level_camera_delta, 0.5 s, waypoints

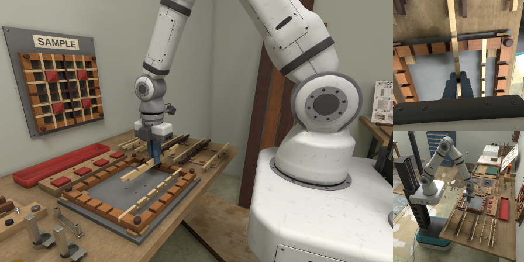R -129 289 587, 0 100 0, 89 0 -46, 7. Base. Camera 361, 0 31 95, 100 -1 0

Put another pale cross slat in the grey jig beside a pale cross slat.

R486524429500500500493 B500500501
